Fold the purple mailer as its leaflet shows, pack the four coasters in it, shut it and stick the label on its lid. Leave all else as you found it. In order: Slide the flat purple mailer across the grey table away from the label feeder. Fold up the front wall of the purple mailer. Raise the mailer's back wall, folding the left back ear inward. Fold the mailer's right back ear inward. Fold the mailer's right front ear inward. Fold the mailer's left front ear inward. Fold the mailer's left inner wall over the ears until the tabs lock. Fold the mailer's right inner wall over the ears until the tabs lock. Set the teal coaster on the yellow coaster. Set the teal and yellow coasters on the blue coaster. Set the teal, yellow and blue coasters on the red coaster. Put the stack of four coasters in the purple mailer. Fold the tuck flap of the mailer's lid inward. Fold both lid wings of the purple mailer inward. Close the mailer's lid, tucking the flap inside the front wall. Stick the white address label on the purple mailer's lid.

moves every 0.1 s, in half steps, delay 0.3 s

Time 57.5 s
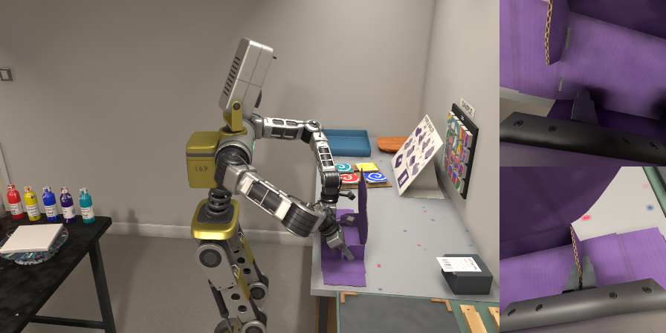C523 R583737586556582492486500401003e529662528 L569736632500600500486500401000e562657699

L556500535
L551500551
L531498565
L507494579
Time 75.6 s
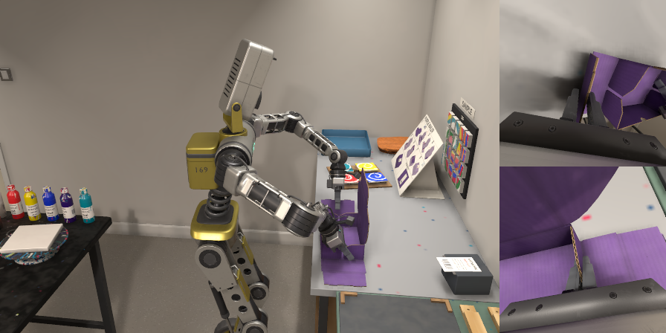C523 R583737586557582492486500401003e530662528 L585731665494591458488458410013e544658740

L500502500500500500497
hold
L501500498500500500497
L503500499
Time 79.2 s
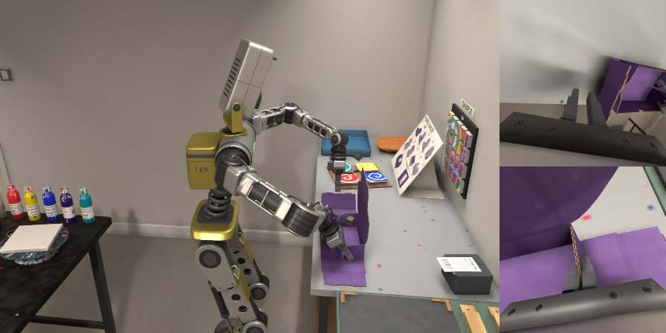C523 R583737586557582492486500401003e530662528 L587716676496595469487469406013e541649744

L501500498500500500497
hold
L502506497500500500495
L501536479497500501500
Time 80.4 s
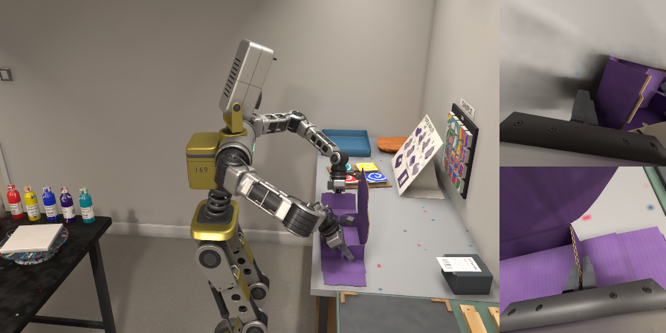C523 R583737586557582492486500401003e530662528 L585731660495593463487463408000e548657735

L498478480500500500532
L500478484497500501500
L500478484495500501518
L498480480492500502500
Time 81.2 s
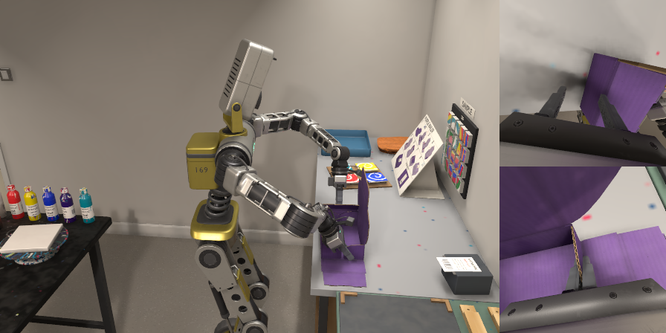C523 R583737586557582495487504401003e528662527 L584721651495591459488459410060e550654733

L490504443489502503492
L489504444497502501500
L491508453505502499500
L491514460510502499500
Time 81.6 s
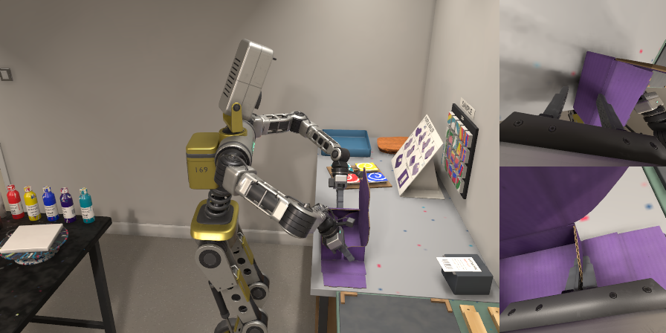C523 R583737584557582493485502401004e528662526 L583721645493586449489448415043e550657732

L493518465513502498496
L493522468513502498500
L496524472514502499500
L497526470517502499500
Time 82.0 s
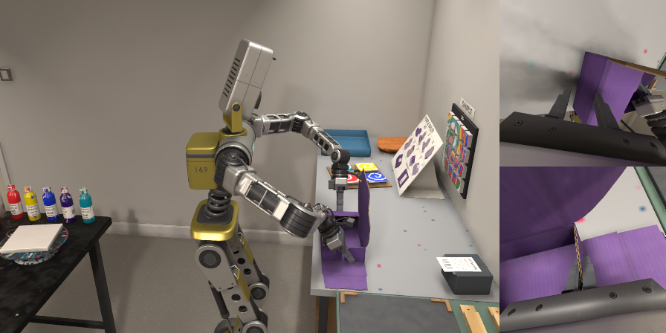C523 R583737583557582489483498401003e529662527 L583723643495590458489457410036e553655728

L497536470523502497496
L497550470525502496500
L496566475527502498500
R505506499502500501500 L507506497499500502500
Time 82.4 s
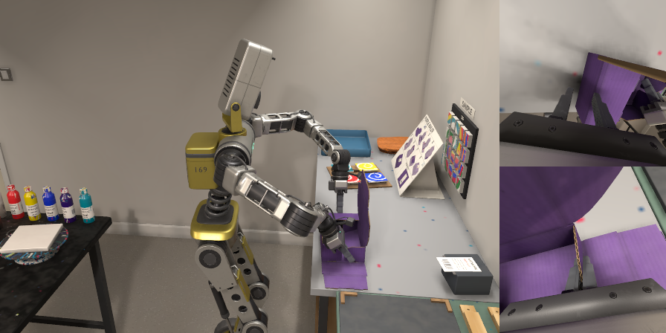C523 R583737583557582488483498402003e529662528 L583722643497596472488471405030e556651722

hold
R504506498499498502500
hold
hold
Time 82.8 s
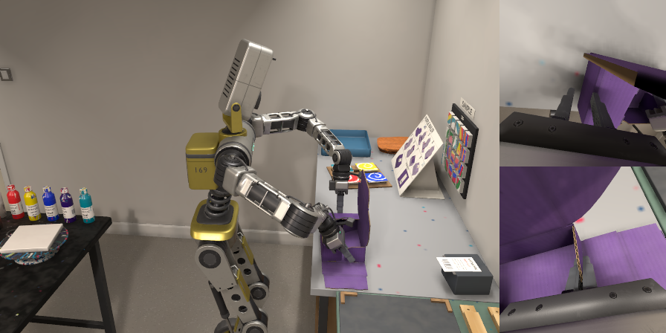C523 R584737582556582488481499402003e529662527 L584722643496597475488475404032e557651720

hold
R498512503 L498508496485500502500
R498518503 L496506495467500504500
R498520503 L494506494460500504500
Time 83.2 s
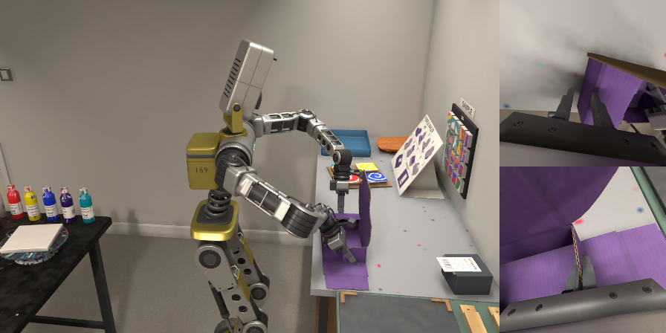C523 R584737582556582488482499402003e529662527 L584722643497597476488475404032e557651720

R498520503 L496504491460502504500
L498502487462502505500
L498500485462502505500e475534527
L498498480461500507500e476536521
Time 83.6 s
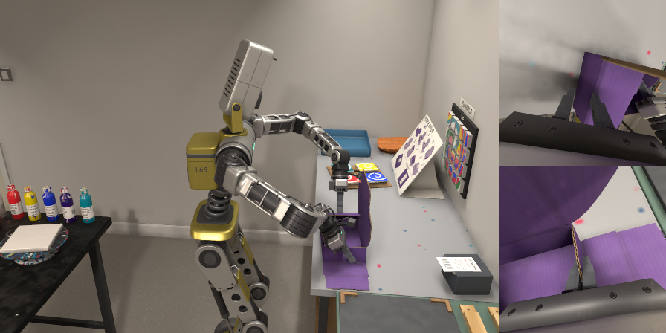C523 R584737582556582489482499402003e528662527 L583723643494587452489452413031e551658730

L496496475464500506500
L499502483479500504500
L499502483496500500506
L500502481514500497500
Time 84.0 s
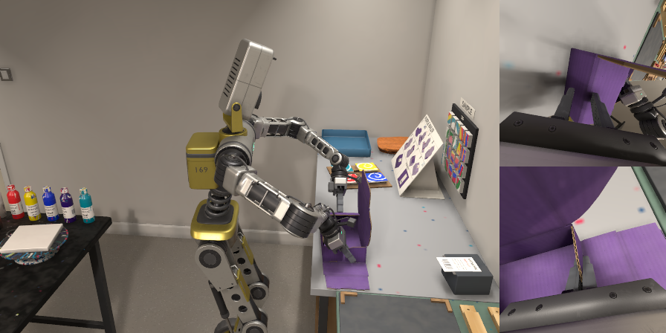C523 R584737582556582489482499402003e529662527 L582722639491571430491429430032e546666734

L500502484528500496504
L500504488534500497500
L501504491532500498500
L502504497519500500500
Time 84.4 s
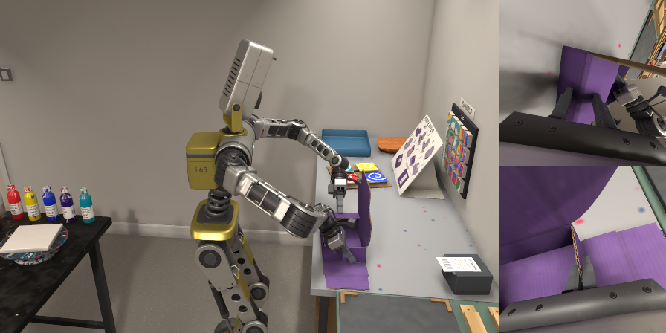C523 R584737582556582489482499402003e529662527 L582722636492576435490435425042e549663731

L503502499505500499500
hold
hold
hold
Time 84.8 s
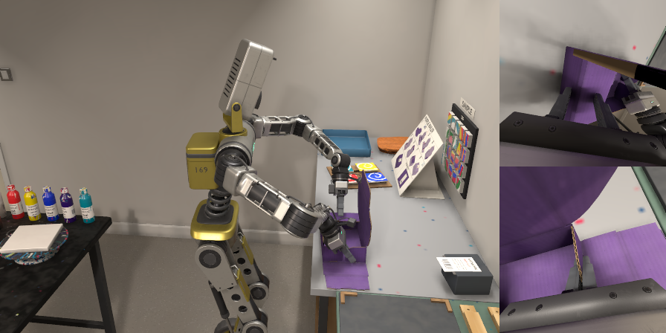C523 R584737582556582489482499402003e529662527 L582722635493585448489447416042e553658726

hold
L500506500512498500500e509482489
L499512502522496499496
L499516502522498499500
L501520503522498499497
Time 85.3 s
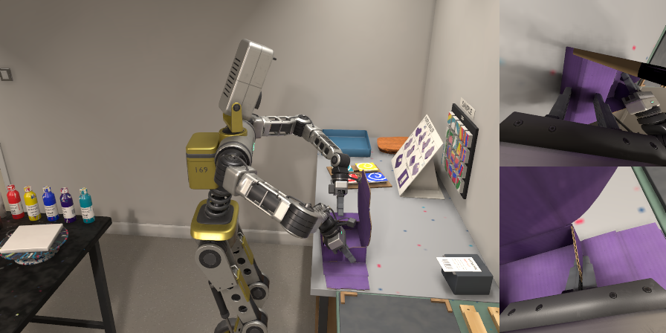C523 R584737582556582489482499402003e529662527 L582722635494587450490450414042e554657725

L503522502524500498500
L502522501525500496496
L502526501527500498500
L501532498527500498500
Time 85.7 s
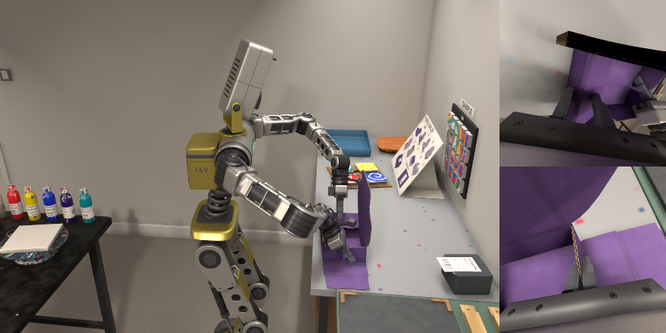C523 R584737582556582489482499402003e529662527 L581726635496594466490466407036e558654718

L502536497527500498500
L502536497524500498500
L500524496514500499500
hold
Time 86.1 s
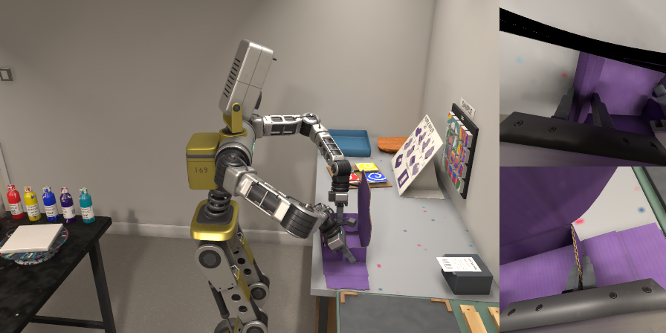C523 R584737582556582489482499402003e529662527 L581731635499599486489486402032e561653707

L499506497500500500500
hold
hold
L492506498503500511500
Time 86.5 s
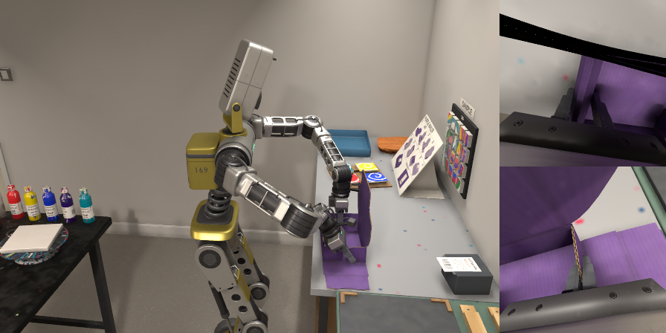C523 R584737582556582489482499402003e529662527 L581734635500600494489494401032e562653703

L482508499508500521500e503504476
L476506497509502524500
L474504496510502527500
L466504498506500536500
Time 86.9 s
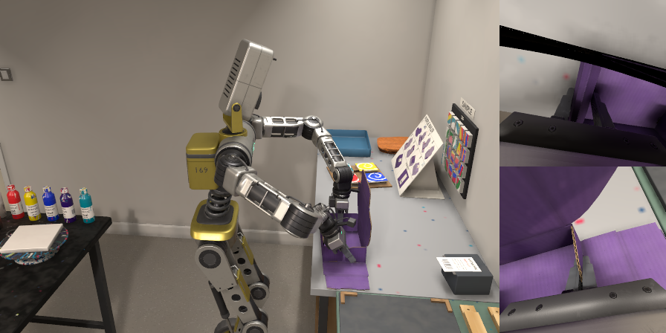C523 R584737582556582489483499402003e529662527 L580734635493600497490497401033e562653700

L459504499504500544500
L456504499503502546500
L461504500503502541500
L474504501502500527500
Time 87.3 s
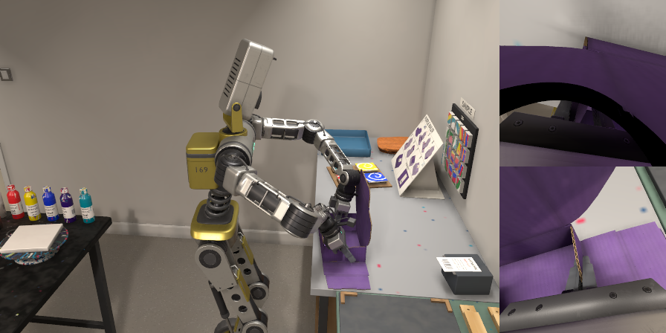C523 R583737583557582490484500401003e528662527 L574734636469595503490500401033e562657695

L489506503500500512490
L496508507500500504490
L495508504498500503490
L497510505
